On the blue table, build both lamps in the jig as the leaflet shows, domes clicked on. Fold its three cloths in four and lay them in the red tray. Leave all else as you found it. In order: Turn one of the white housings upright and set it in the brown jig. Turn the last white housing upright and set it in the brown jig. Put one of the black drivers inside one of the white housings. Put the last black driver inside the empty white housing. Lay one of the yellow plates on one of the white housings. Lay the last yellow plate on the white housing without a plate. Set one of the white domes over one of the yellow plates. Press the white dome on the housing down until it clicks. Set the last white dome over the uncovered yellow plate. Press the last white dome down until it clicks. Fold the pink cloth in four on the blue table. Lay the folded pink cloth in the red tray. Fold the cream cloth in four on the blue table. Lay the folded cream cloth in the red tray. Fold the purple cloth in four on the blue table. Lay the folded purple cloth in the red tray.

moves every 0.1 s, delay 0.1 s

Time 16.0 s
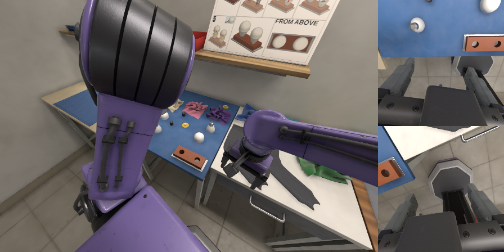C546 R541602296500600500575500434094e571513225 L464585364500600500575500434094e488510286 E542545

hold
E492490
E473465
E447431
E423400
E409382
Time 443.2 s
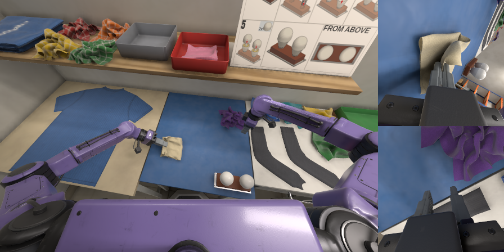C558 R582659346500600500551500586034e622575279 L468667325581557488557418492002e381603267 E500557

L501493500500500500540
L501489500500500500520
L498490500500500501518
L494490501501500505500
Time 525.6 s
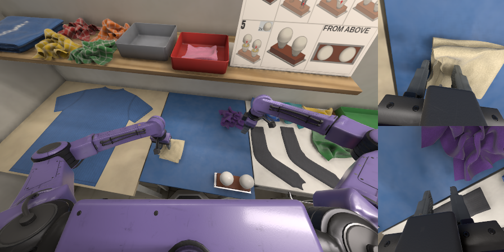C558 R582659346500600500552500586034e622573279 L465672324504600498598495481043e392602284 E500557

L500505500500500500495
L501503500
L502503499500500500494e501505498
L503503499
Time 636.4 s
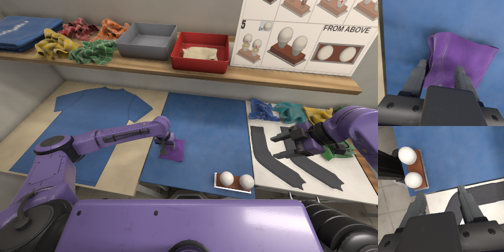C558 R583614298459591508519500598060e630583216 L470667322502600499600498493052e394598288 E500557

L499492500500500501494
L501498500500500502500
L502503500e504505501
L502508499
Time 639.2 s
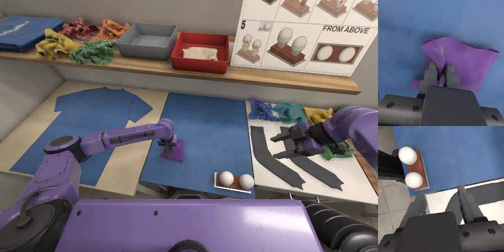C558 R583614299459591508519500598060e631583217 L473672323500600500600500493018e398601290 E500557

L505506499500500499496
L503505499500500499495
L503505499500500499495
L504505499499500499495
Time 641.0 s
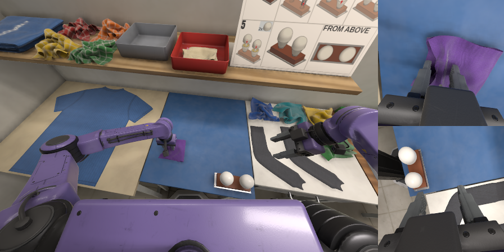C558 R583614299459591508519500598060e630583216 L471670322501600500600499493043e396599289 E500557

L494489500500500499500
L492488500
L488489501
L486494502
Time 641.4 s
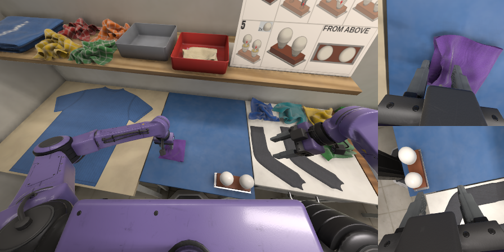C558 R583615299459591508519500598060e630583216 L468667322502600500600498493043e393598287 E500557

L487498501
L492501500
hold
hold
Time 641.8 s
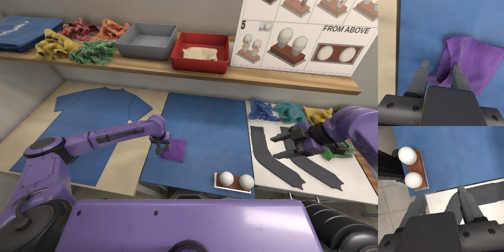C558 R583614299459591508519500598060e630583216 L465666323502600500600498493043e390596286 E500557

hold
L506498500
L512497499
L518497499
L520501498e513507509
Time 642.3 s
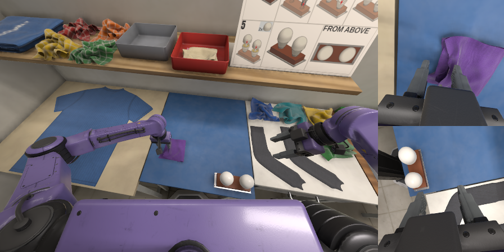C558 R583614299459591508519500598060e631583216 L467666323502600500600498493043e392596287 E500557

L519506499
L514511499
L508513500
L501514500
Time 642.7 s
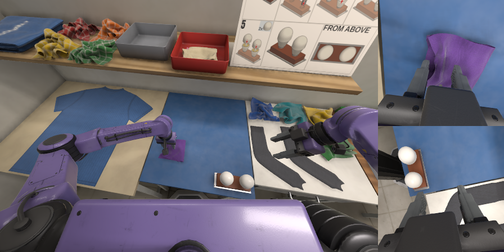C558 R583614298459591508519500598060e630583216 L473667322501600500600499493043e397599290 E500557

L495511500
L491508500
L488503501
L488502501
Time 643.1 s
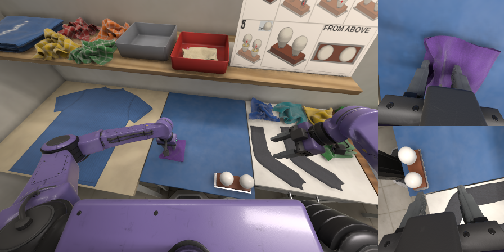C558 R583614299459591508519500598060e630583216 L472671322501600500600499493043e396600289 E500557

L487500501e490500491
L487500501
L488500501
L489501501
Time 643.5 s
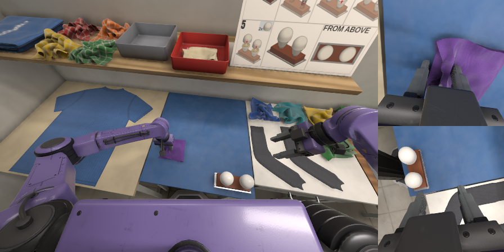C558 R583614299459591508519500598060e630583216 L468672322502600500600498493043e393600286 E500557

hold
L497502500
hold
hold
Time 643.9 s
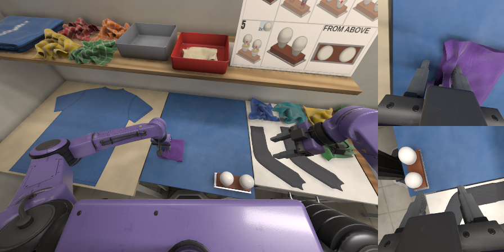C558 R583614299459591508519500598060e630583216 L465672323502600500600498493043e392599285 E500557

hold
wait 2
L498500500
L496500500
L496501500
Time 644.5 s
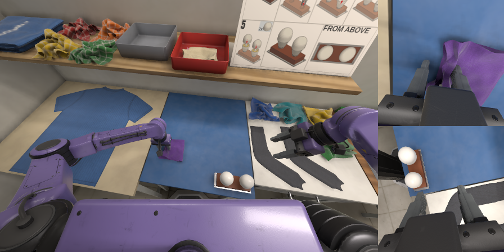C558 R583614298459591508519500598060e630583216 L465672323501600500600498493043e391599285 E500557

L497501500
L499502500
L499503500
L501504500
L502504500
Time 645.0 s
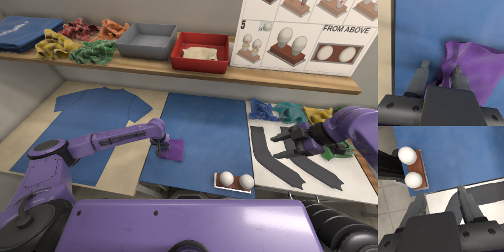C558 R583614299459591508519500598060e630583216 L464672323502600500600498493043e391599285 E500557

L504504500
L507504499
L509504499
L509503499500500500500
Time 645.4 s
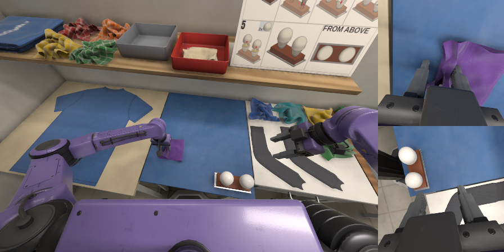C558 R583614299459591508519500598060e631583216 L466673323502600500600498493043e392599286 E500557

L508504499
L506504499
hold
L501504499
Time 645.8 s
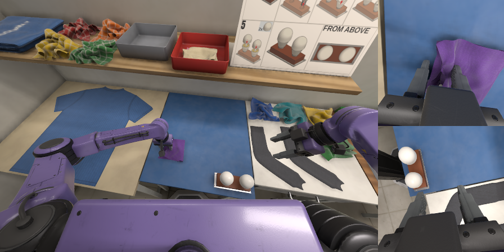C558 R583614299459591508519500598060e631583216 L468673323502600500600498493043e393600287 E500557

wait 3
L501505500
L501505499499500500496
L503506499499500499500
L502506500499500499496
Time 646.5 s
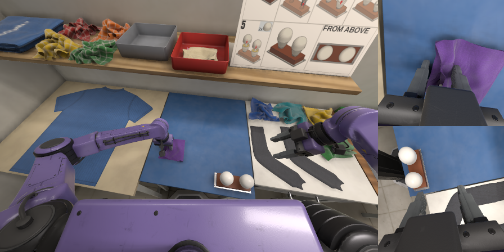C558 R583614299459591508519500598060e630583217 L469673323503600500600497493038e393600287 E500557

L503506499
L502506499500500500495e503506499
L503506499
L502506499500500501496
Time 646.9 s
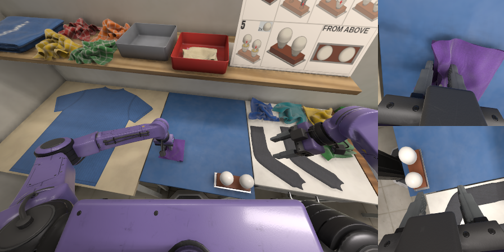C558 R583614299459591508519500598060e630583217 L470673323504600500600496493029e394601287 E500557

L503506499
L502506499499500500496
L503506499
L502506499499500499496
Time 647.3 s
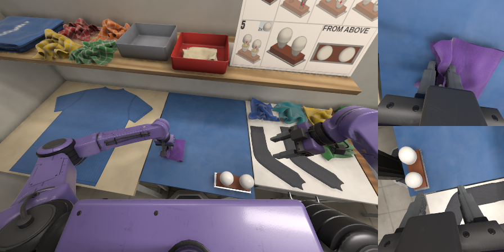C558 R583614299459591508519500598060e630583217 L470673323504600500600496493022e394601287 E500557

L503506499
L503506499500500499496
hold
L503506499499500499497
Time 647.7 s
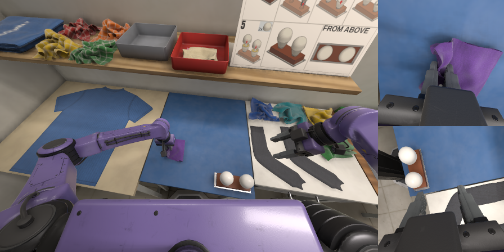C558 R583614299459591508519500598060e630583217 L471673323506600500600494493015e394601287 E500557

L503506499499500499500
L503506499499500499494
L504506499499500498494
L504506499
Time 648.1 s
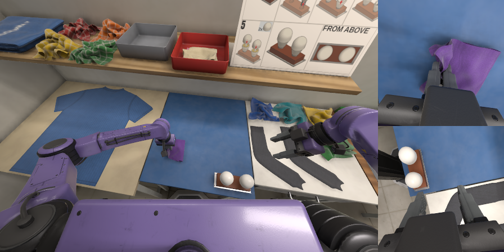C558 R583614299459591508519500598060e630583217 L472673323507600500600493493008e394601287 E500557

hold
L504506498
hold
hold
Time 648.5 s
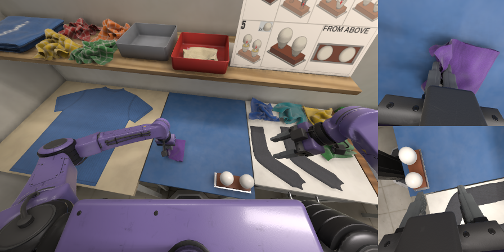C558 R583614299459591508519500598060e631583217 L473673323508600500599492493008e395601287 E500557

hold
L501502499
L500499499
L500496499
L500494499500500500500
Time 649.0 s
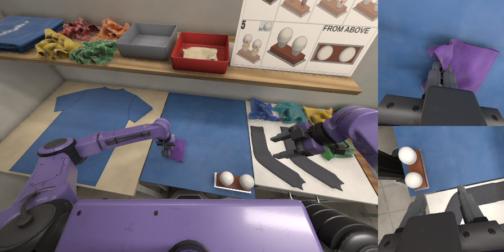C558 R583614298459591508519500598060e630583216 L473672322508600499599492493008e394600287 E500557

L501489499500500502500e501498502
L502485500501501503500
L504481500501501504500
L505481499501502504500
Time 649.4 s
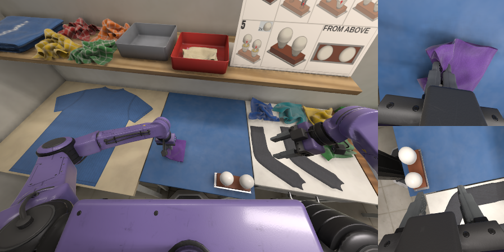C558 R583614299459591508519500598060e631583216 L473668322506600500600494493008e395599288 E500557

L505482498500502505500
L504485499500503505500
L503490500
hold
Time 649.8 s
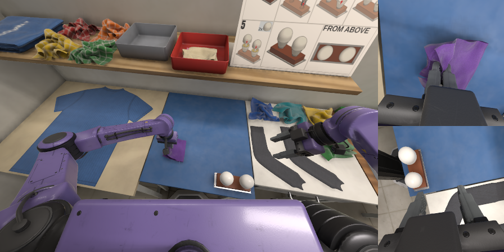C558 R583614299459591508519500598060e630583216 L475662322500600500599500490008e397596292 E500557

L500499500
hold
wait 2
R500499500
R500496500e500495500 L500501500
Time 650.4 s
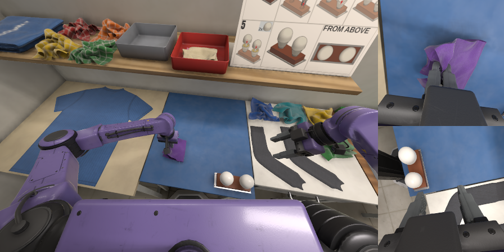C558 R583614298459591508519500598060e630583216 L475661322500600500599500489008e397596292 E500557

R500492500e500491500
R500488500e500485499 Le502496497
R500484500e500482499 Le502495497
R500480500e500479499 Le503492496
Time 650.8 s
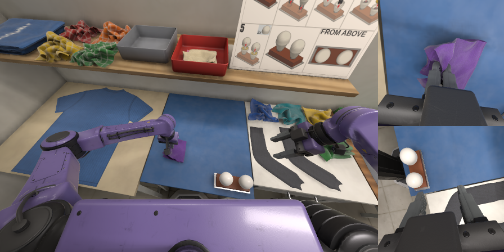C558 R583614299459591508519500598060e630583216 L475665322500600500599500489008e398598291 E500557

R500478500e500478499 Le503489497
R500476500e500477499 Le504487497
R500476499e500476499 L500501499e504487497
R500476499e500476499 Le504486497
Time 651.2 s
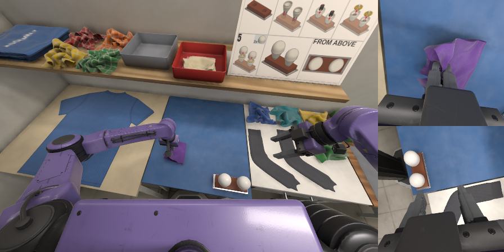C558 R583614299459591508519500598060e631582216 L475673322500600500599500489008e399602290 E500557

R499478500e500477499 Le504487497
R499481500e500480500 Le504488497
R500484500e500483500 L500499500e503490497
R500488500e500488499 Le502493498
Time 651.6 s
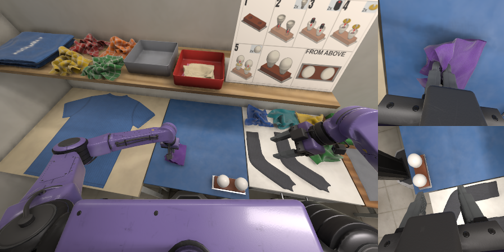C558 R583614299459591508519500598060e631583216 L475680322500600500599500489008e400605290 E500557

R500492500e500492500
R500496500
hold
hold
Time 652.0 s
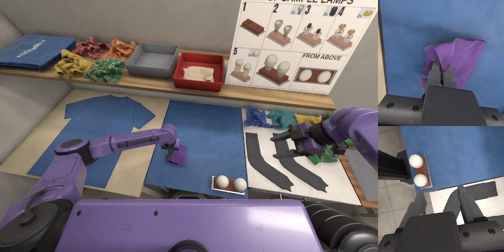C558 R583615298459591508519500598060e630583216 L475683322500600500599500489008e401606289 E500557

L497505501500499497500
L495511501499498495500
L493517501499497492500
L494519501499497492500
L494519501500498492500
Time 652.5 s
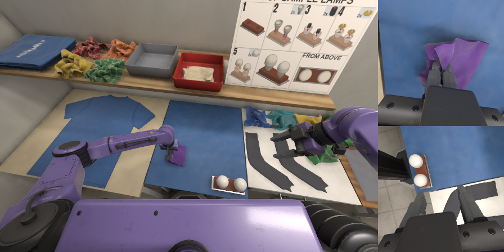C558 R583614298459591508519500598060e630583216 L474686322505600499600495491008e399607287 E500557

L495516501500499493500
L496513501500500495500
L497509501e498505494
L499506499
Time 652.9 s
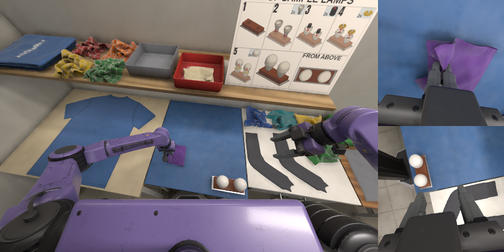C558 R583614298459591508519500598060e630583216 L472692322513599499599487493008e396608284 E500557

L499503497
L499501495
L499501491500499500500
L498501487
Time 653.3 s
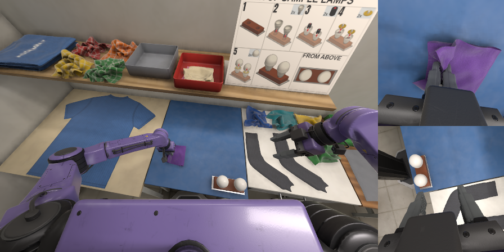C558 R583614298459591508519500598060e630583216 L472693321514599499599486493008e396609282 E500557

L497501484
L495501481499498500500
L495501478
L495501477500498500500e490501489
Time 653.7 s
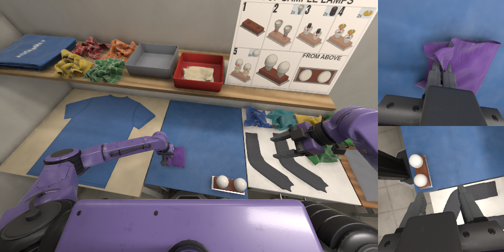C558 R583614298459591508519500598060e630583216 L471693317514599499599486494008e394609280 E500557

L496501477500498500500e490501488
L496501478e491501489
L496501480e493499491
L497501487
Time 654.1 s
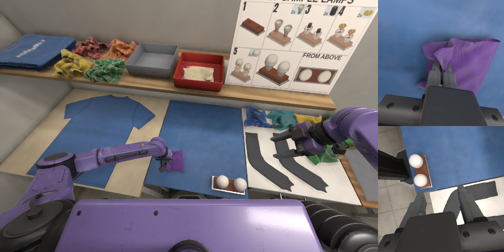C558 R583614298459591508519500598060e630583216 L469693309514599500599486496008e390609277 E500557

hold
hold
L500501499
hold
hold
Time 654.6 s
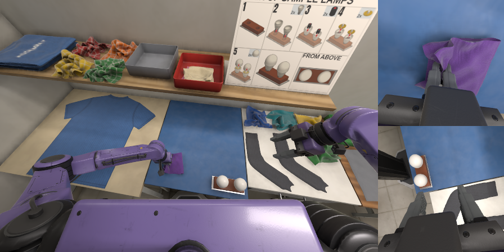C558 R583614298459591508519500598060e630583216 L469693306514599500599486497008e389608275 E500557

L499501496
L499501493500501500500
L498501488500502500500
L497501485499503500500
L496501482499504500500
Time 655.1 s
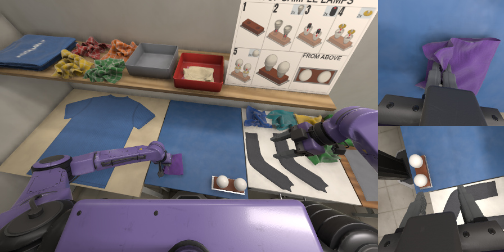C558 R583614298459591508519500598060e630583216 L468693303514599500599486495008e388608274 E500557

L495501481500505500500
L496501479500506500500
L495501478500505500500e493500490
L496501478500505500500e493500490
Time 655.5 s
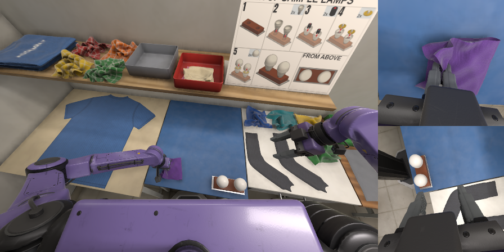C558 R583614298459591508519500598060e630583216 L467693297514599499598486489008e386607272 E500557

L495501478499505500500e494500490
L495501480500505500500
L496501481499504500500
L496501483500503501500
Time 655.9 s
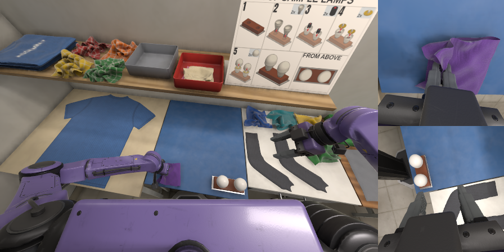C558 R583614298459591508519500598060e630583216 L466693291514599498598485484008e384607269 E500557

L497501486
L498501491500501500500
hold
hold
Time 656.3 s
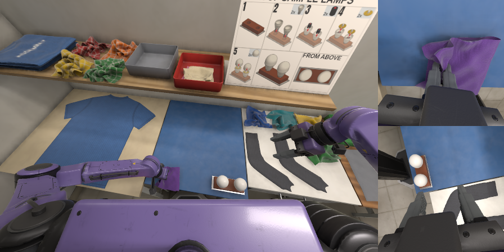C558 R583614298459591508519500598060e630583216 L465693286514599498597486482008e382606267 E500557

hold
L499501497
L498501493
L498501490
L498500489500500501500
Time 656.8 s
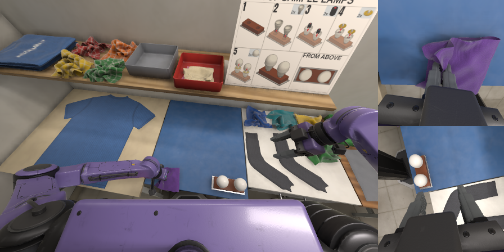C558 R583614298459591508519500598060e630583216 L464693284514599497597486481008e382606266 E500557

L498500492500500502500
L499499496500500504508
L498498500501500506500
L498498501501500507512
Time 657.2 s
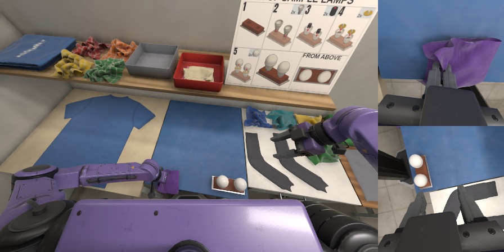C558 R583614298459591508519500598060e631583216 L464693282512599498597488481014e382606266 E500557

L495499501501500507500
L493499501501500506508
L490500502
L489500502501500502500e496498495
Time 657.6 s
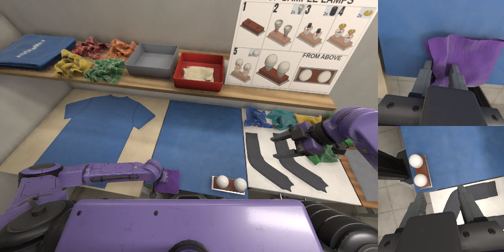C558 R583614298459591508519500598060e630583216 L462693282503600499598496481034e383607268 E500557

L488501503e494496493
L487500502e493494493
L486500503e493492494
L486500503500500500503e492492494
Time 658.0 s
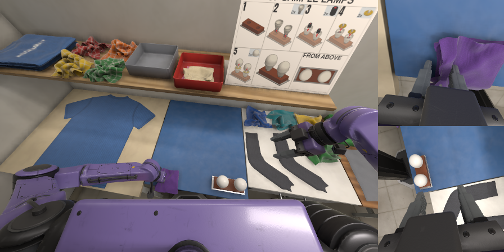C558 R583614298459591508519500598060e630583216 L458693283502600500598498481034e381605265 E500557

L486500503e493492494
L486498503e493491494
L488495502500500501500e494492494
L491491502500500501503
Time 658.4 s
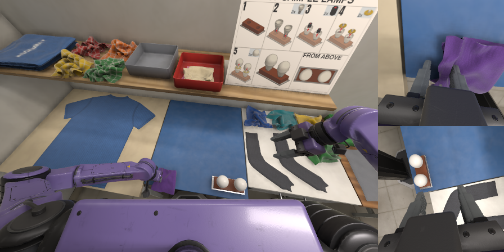C558 R583614298459591508519500598060e630583216 L453693284502600500598498481037e379602264 E500557

L494484500500500502500
L496479500
L498483499
L499491500
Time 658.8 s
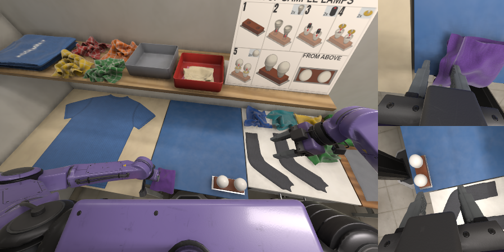C558 R583614298459591508519500598060e631583216 L451688284501600500598499481040e377599262 E500557

hold
hold
hold
hold
hold
